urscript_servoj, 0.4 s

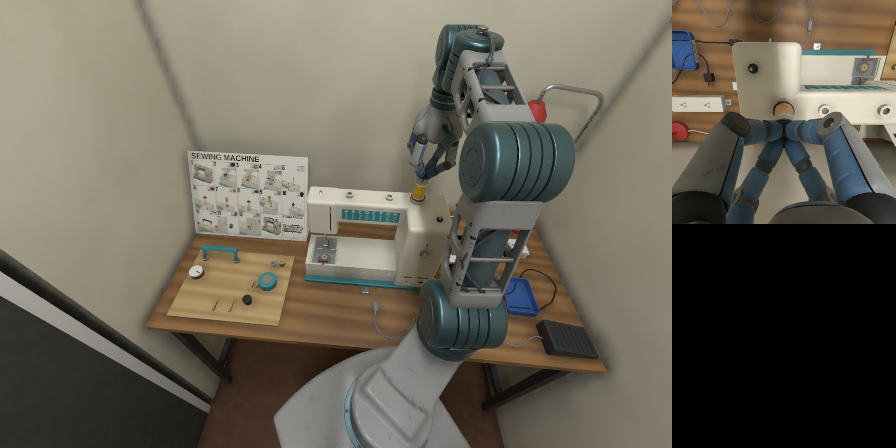R joints 71 -43 8 80 1 92 -43, 430 -322 1112, 0 0 -100, 97 24 0, 12, tips 0 -16 156, 16 0 156, 0 15 157, -16 0 156. Torso joints 561. Base. Head -26 47. Camera 11 128 1533, 61 -30 -74, -44 -90 0
servoj([1.2338, -0.7538, 0.1359, 1.3994, 0.0247, 1.6078, -0.7448])
rq_move(236)
set_thumb([0.000, -0.016, 0.156])
set_index([0.016, 0.000, 0.156])
set_middle([0.000, 0.015, 0.157])
set_ring([-0.016, 0.000, 0.156])
set_torso([0.561])
set_base([0.000, 0.000, 0.0000])
set_head([-0.4545, 0.8260])

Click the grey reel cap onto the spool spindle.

servoj([1.2384, -0.7626, 0.1349, 1.4150, 0.0393, 1.5926, -0.7550])
rq_move(255)
set_thumb([0.000, -0.014, 0.155])
set_index([0.014, 0.000, 0.155])
set_middle([0.000, 0.012, 0.155])
set_ring([-0.013, 0.000, 0.155])
set_base([0.000, 0.000, 0.0003])
